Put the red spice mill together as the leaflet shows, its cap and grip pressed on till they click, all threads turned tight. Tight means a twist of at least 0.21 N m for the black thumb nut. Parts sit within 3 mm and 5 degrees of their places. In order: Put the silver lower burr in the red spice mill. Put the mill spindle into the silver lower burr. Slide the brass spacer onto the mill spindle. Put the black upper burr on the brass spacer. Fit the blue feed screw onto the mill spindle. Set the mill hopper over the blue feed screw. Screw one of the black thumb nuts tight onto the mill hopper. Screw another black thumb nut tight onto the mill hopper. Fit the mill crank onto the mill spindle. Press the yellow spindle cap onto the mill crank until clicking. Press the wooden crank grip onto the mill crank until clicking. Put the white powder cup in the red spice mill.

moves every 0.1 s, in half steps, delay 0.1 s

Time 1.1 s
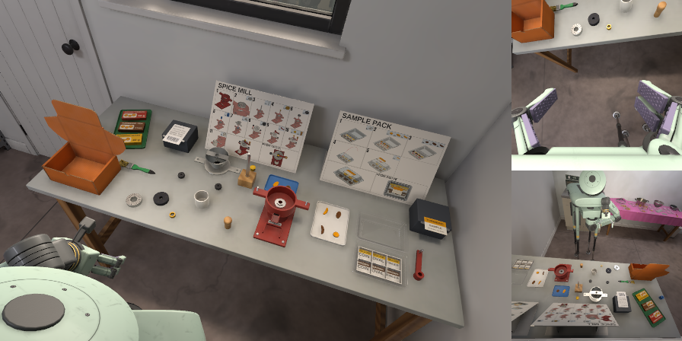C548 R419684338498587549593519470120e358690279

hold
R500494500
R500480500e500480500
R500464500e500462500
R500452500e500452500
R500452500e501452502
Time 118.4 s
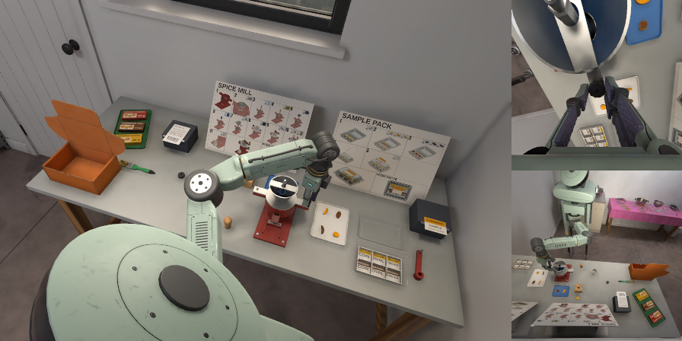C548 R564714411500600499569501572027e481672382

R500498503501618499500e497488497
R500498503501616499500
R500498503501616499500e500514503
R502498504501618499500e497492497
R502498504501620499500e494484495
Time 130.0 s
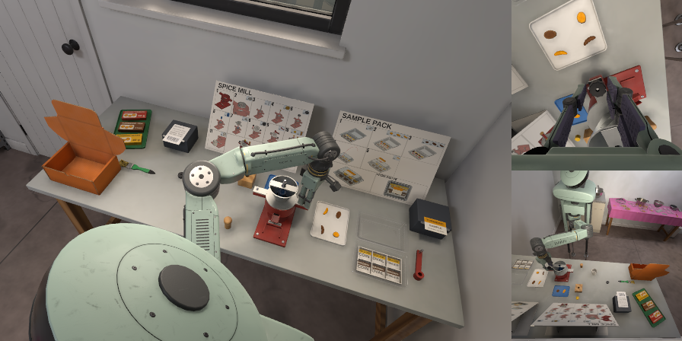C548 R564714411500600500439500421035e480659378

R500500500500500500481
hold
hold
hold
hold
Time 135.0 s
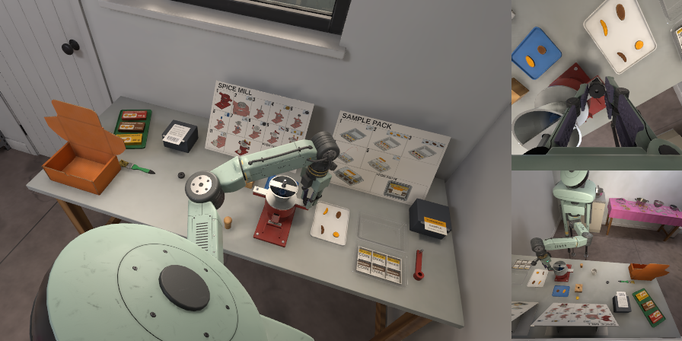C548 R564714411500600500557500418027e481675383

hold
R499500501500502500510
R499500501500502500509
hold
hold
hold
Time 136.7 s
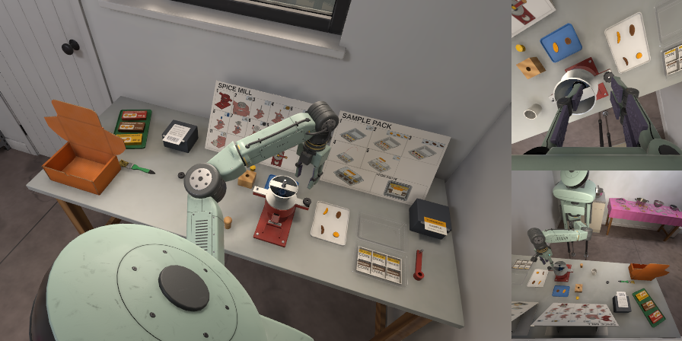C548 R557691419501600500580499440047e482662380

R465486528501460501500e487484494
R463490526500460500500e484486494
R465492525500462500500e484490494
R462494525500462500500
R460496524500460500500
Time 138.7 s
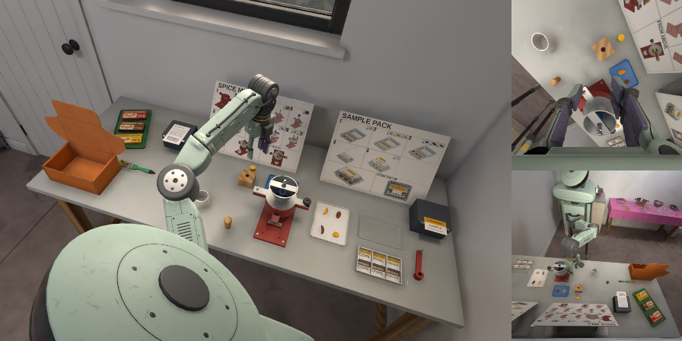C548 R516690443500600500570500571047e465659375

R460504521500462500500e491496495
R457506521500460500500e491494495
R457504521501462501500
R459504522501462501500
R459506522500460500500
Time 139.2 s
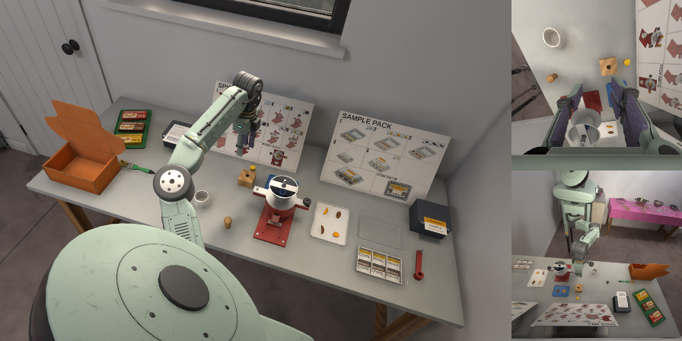C548 R506691448500600500544500590047e464659374

R459508520500460500500
R457508518500462500500
R456508520500460500500
R457510518500460500500
R457512518501462501500e496500499
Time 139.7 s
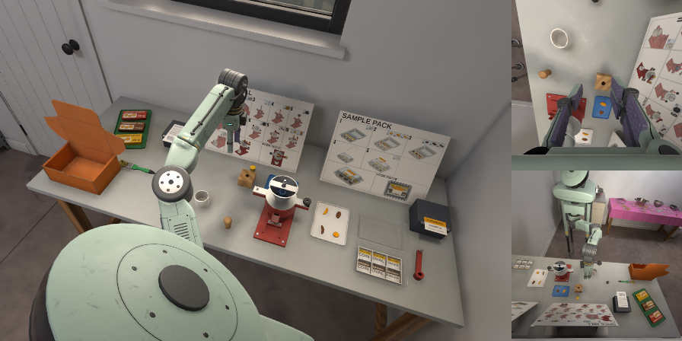C548 R494693454500600500506500600047e463661374

R457512515501462501500e493496496
R456512514500460500500
R457516515500462500500
R456520514500462500500
R455522511500462500500
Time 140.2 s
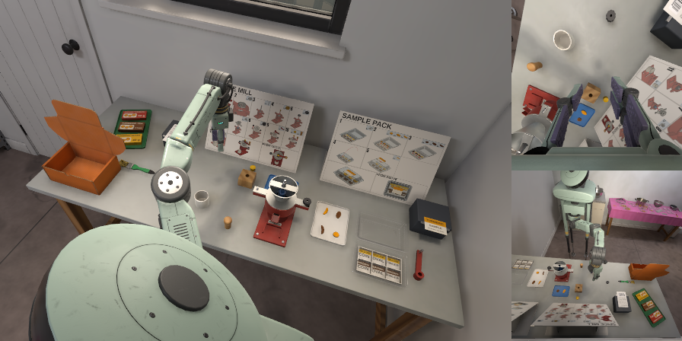C548 R482697458500600500471500596047e461662374

R454522510501460501500
R455526508501460501500
R454530507500460500500
R451532504500460500500
R454532504500462500500
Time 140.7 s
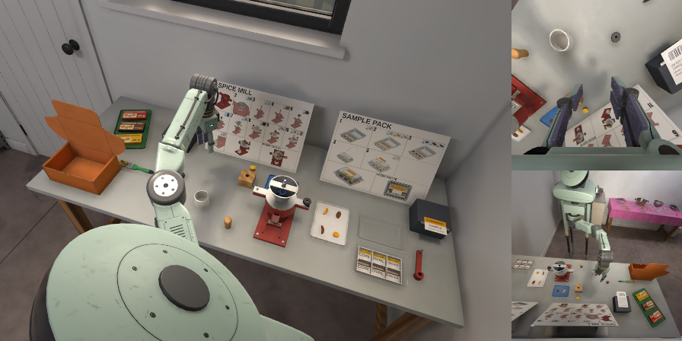C548 R470704460500600500439500579047e457666374

R452536500500462500500e475510492
R452540500500462500500
R453538499501462501500
R452540497500462500500
R449544497500460500500
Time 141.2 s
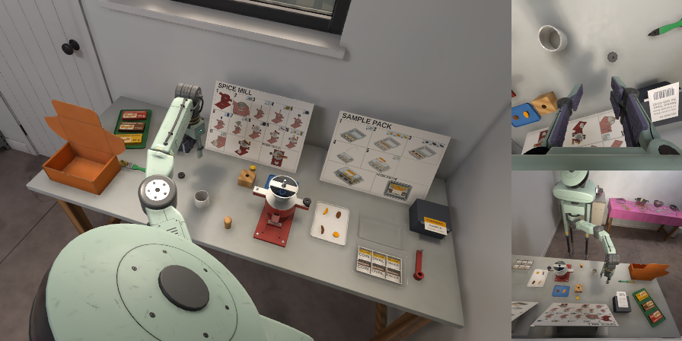C548 R458714460500600500415500553047e450670371

R449544497500460500500
R450550499500462500500
R456552498500466500500
R469554499500476500500
R487544499e487514494
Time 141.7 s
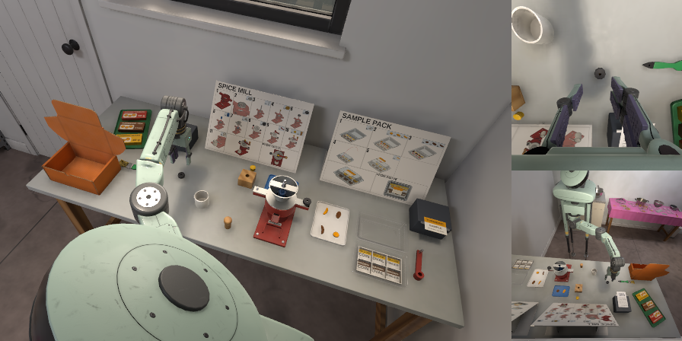C548 R445726459500600500403500523047e445677370

R497526500
R500508500501500501500
hold
R500500500
hold
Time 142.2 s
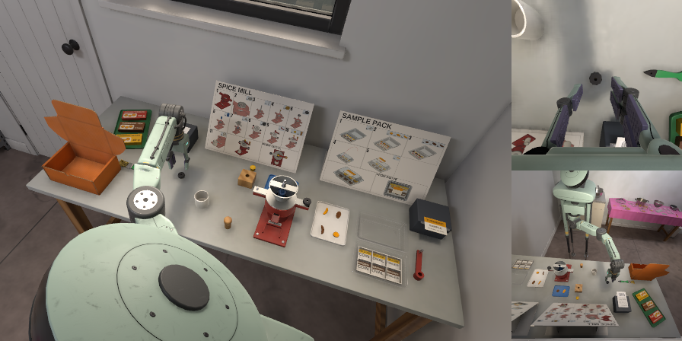C548 R444731459499600500402499521047e444678369

hold
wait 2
R501510499499486499500
R503522497499474499500
R503540497500472500500
R503550497500478500500
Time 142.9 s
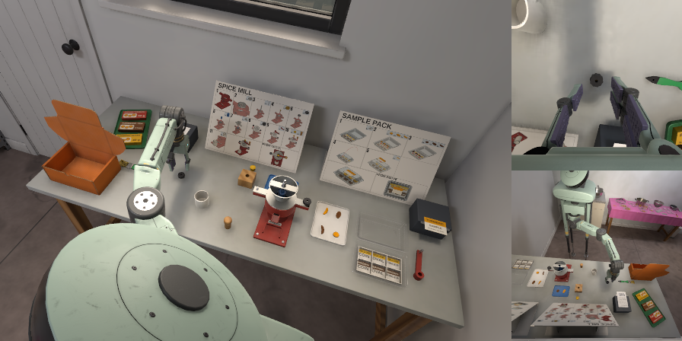C548 R445736459500600500400500507047e443680369

R500548497500488500500
R499538499
R500520500
hold
hold
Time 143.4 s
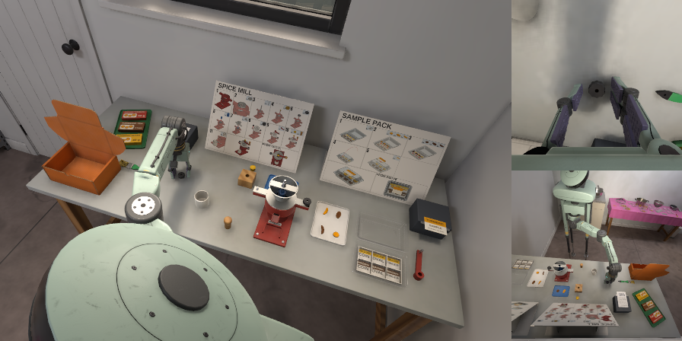C548 R445744459500600500400500501047e442684369

R500500500501500499469
hold
R500500500500500500500
hold
hold
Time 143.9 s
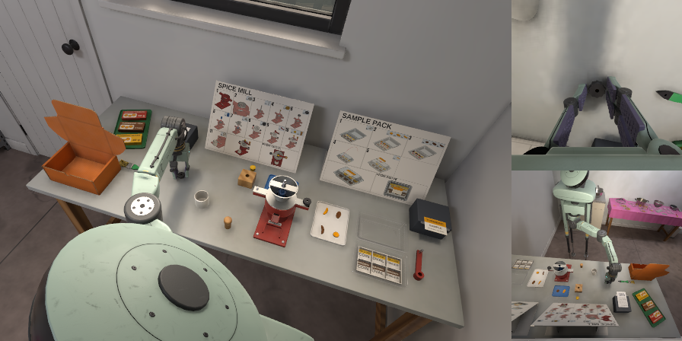C548 R445744459500600500400500501028e441685368

hold
hold
hold
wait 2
R500478500
R505454497500496500500e503470500
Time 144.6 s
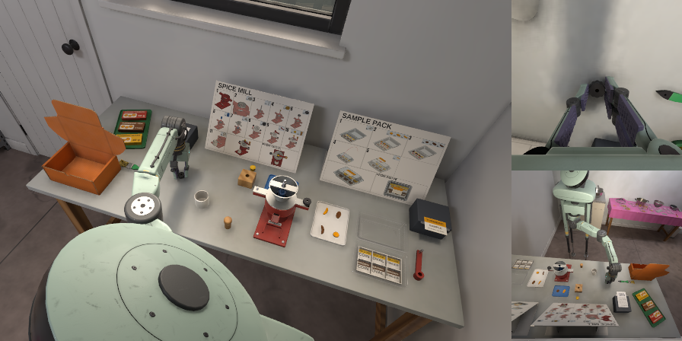C548 R445744459500600500400500501027e441685368

R523440489500486500500
R541442480500474500500
R554454473499466499500
R556470470499462499500
R561478471499460499500e489478485
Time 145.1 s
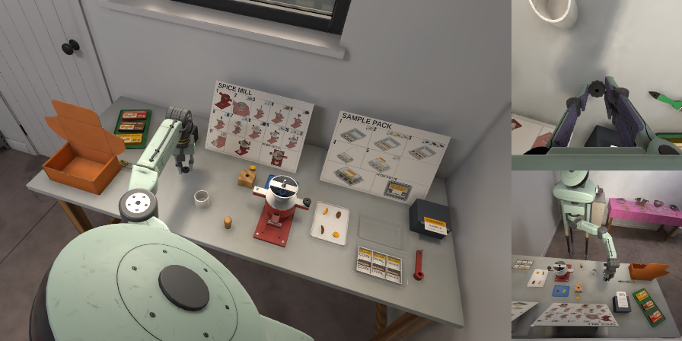C548 R454730454500600500402500482027e439676365

R561476471499460499500e494476489
R561476471499460499500e498478493
R561478471499460499500e500480494
R562478469499460499500e501476493
R561476471500460500500
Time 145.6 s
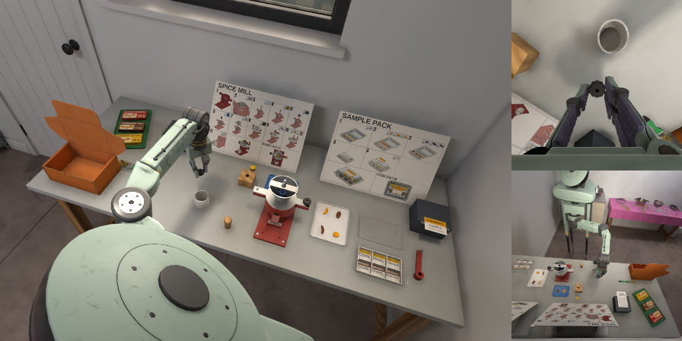C548 R470724447500600500415500448027e438670362

R562476469500460500500
R561478471499462499500
R562476469499460499500
R562476469500460500500e511474499
R562476469500460500500e514472499
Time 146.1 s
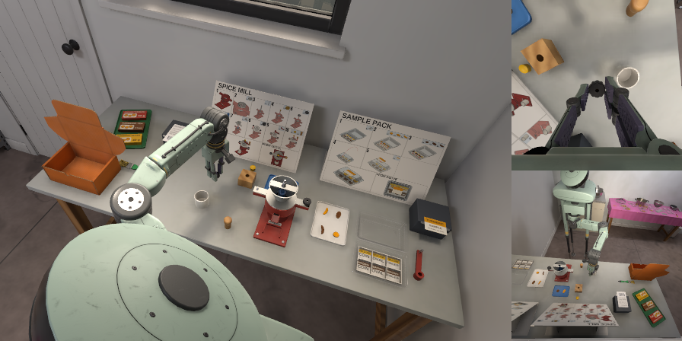C548 R486718439500600500438500421027e440664362

R563476471499460499500e518470500
R562478472499460499500
R561478471500460500500e516492509
R562476469500460500500e515500510
R559478469500462500500e518494510
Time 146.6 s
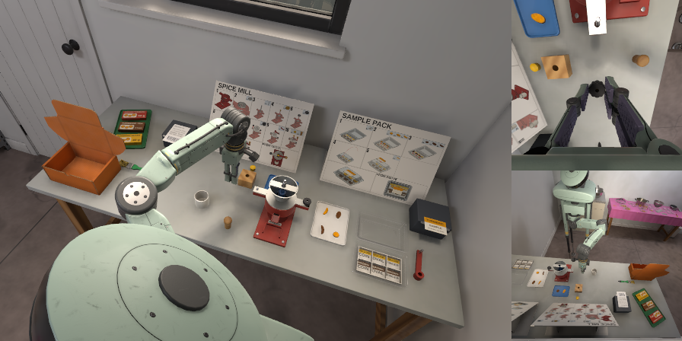C548 R502712431499600500470500405027e444660363

R559478472500462500500e522482506
R556478472499464499500e523478504
R547482477499468499500
R537486482500474500500
R523492489500486500500
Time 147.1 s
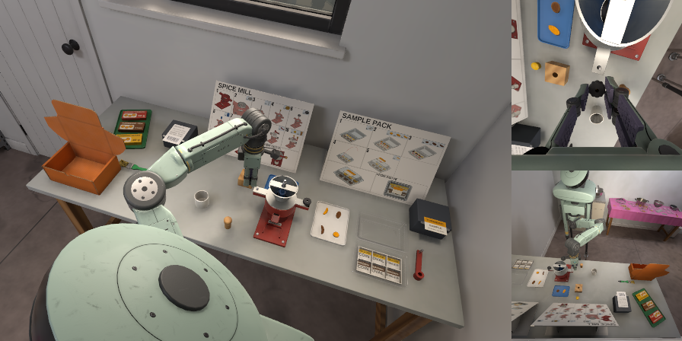C548 R515707425499600500499500400027e449655365

hold
hold
hold
hold
hold
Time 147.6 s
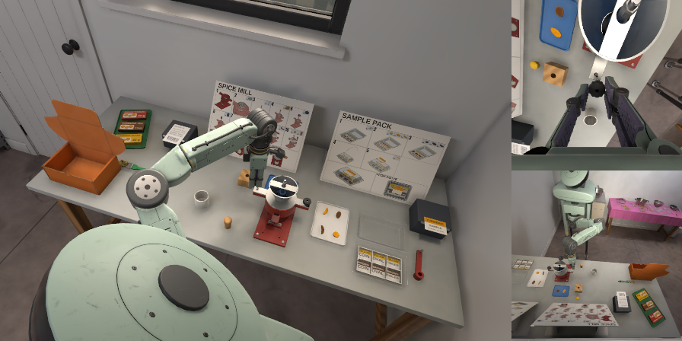C548 R518706424499600500505500400027e450654365

hold
R510508501
R517514502501500499500
R517518502
R509516502
R504514501
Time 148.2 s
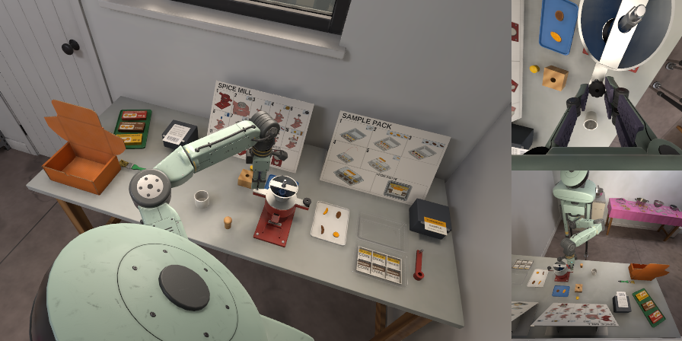C548 R521709424500600501505501400027e451656366

R501512501
R500508500
hold
hold
hold
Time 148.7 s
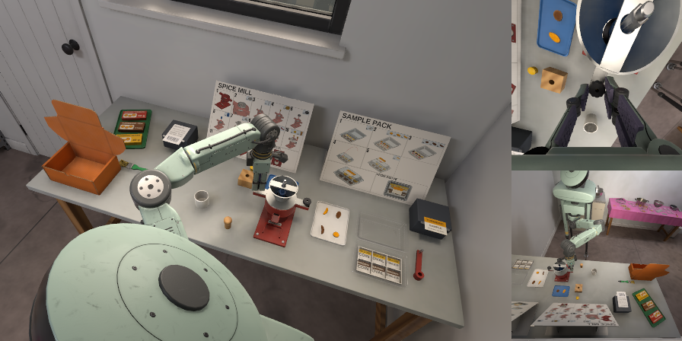C548 R521711424500600500505500400027e451657367

R500508500
R500516500500506500500
R500514500500546500500e496514504
R499506501500588500500e496520507
R499504501500610500500
R499504501500614500500e493530507
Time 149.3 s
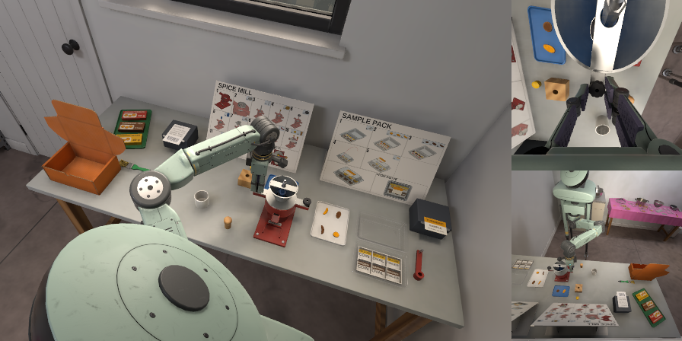C548 R521713424501600500465500406027e450661368

R499504501501616501500
R499504501501614501500e499522507
R497502503501616501500
R497502503501618501500e498524506
R497502503501614501500
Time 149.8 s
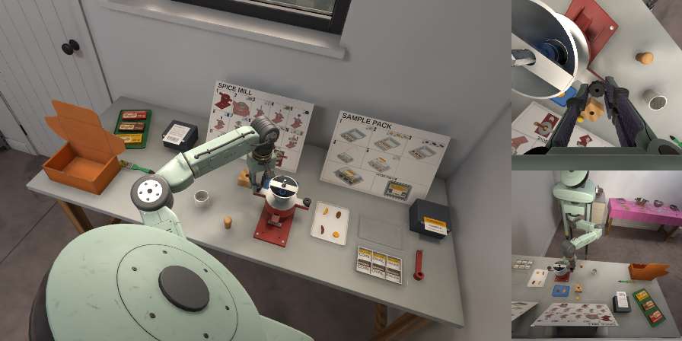C548 R521713424501600500402501482027e450668370

R497502503501616501500e502518507
R497502503501616501500
R497502503503618500500e499516504
R497502503503616500500e497494497
R497502503503616500500e498488496
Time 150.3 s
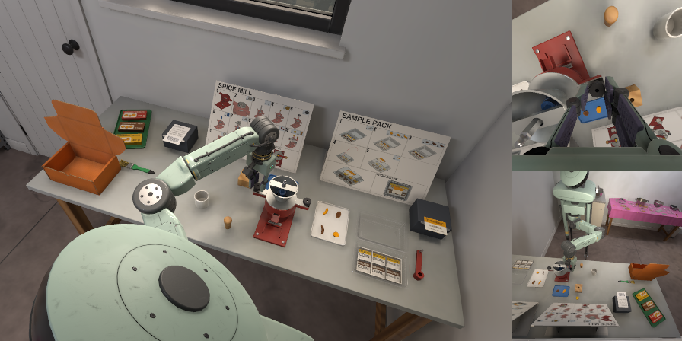C548 R521713424501600500434501575027e450671371

R499502504501616501500
R499502504501616501500e502512504
R499502504503616500500e500488497
R499502504503614500500e497486495
R499502504503614500500
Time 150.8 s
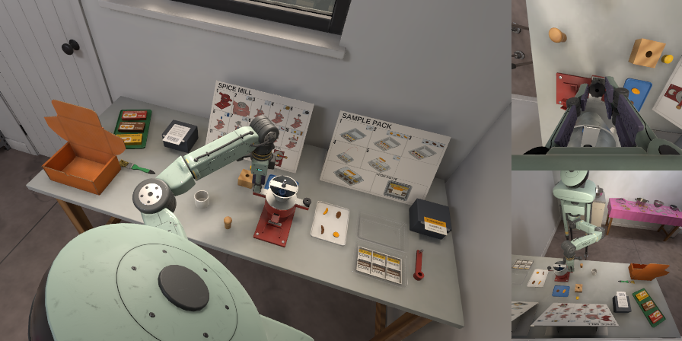C548 R521713424501600499531501595027e450670371

R500502503503616500500e496518502
R500502503503616500500e497498497
R500502503503616500500e495488493
R500502503503616500500e496498496
R499502501501614499500
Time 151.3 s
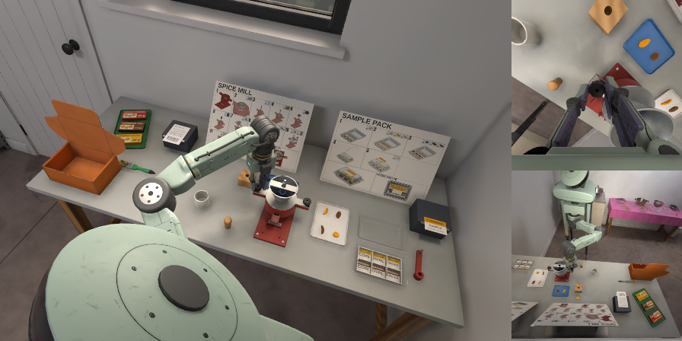C548 R521713424500600499595500532027e450670371

R499502501501618499500e499516504
R499502501501610499500
R499502501501570499500
R499502501500528500500
hold
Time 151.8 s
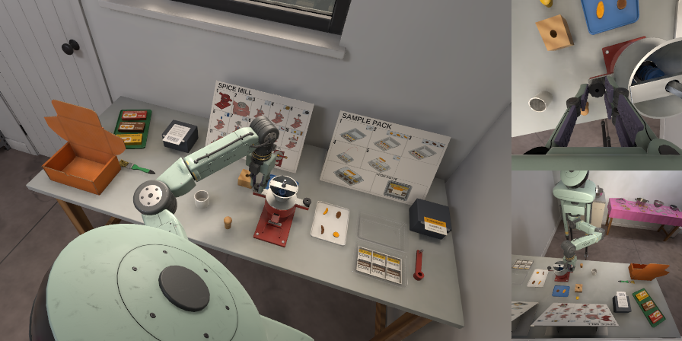C548 R521713424501600500583500444027e450674372

R499502501500500500500
R499502501500500500510
R499502501500500500508
hold
R500500500
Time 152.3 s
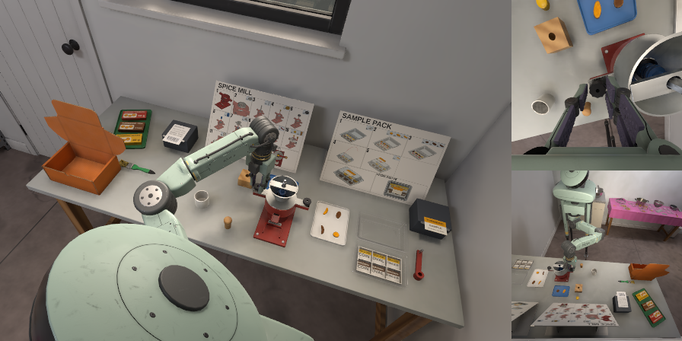C548 R521713424501600500582500443035e450674372

R501498499500492500500
R500500500500454500500e500488497
R500500500500412500500
R500500500500390500500e501480496
R501500499499384499500
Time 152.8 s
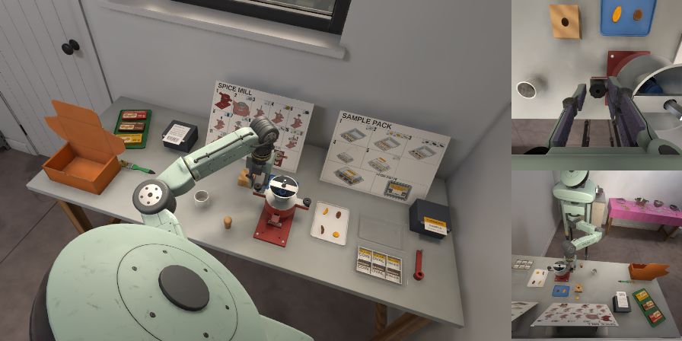C548 R521713424500600500600500492035e450672371

R500500500499384499500e500478494
R500500500499386499500
R500498500500384500500e501476493
R500500500500384500500
R500500500500386500500e501476493
